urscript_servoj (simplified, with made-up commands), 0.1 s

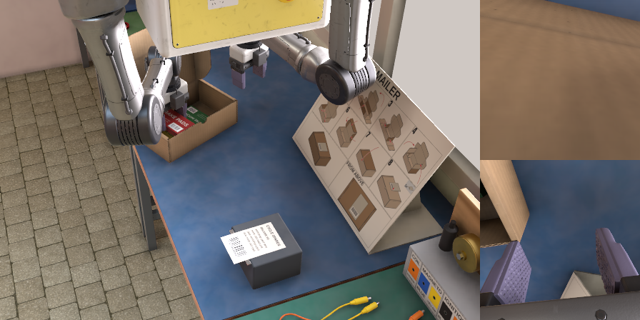R joints -2 8 -18 101 7 -96 -5, 366 -176 982, 0 0 -100, 41 -91 0, 65. L joints -1 -6 -24 83 -5 -85 49, 350 49 915, -1 0 -100, 42 -91 0, 59. Torso joints 667. Base. Camera -942 334 1916, 71 -26 -66, -35 -94 0
right: servoj([-0.0379, 0.1455, -0.3112, 1.7562, 0.1278, -1.6771, -0.0944])
right: rq_move(77)
left: servoj([-0.0166, -0.0964, -0.4209, 1.4407, -0.0904, -1.4755, 0.8629])
left: rq_move(94)
set_torso([0.667])
set_base([0.000, 0.000, 0.0000])

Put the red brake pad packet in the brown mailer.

right: servoj([-0.0372, 0.1454, -0.3109, 1.7553, 0.1285, -1.6771, -0.0948])
left: servoj([-0.0095, -0.0966, -0.4200, 1.3771, -0.0898, -1.4138, 0.8621])
left: rq_move(101)
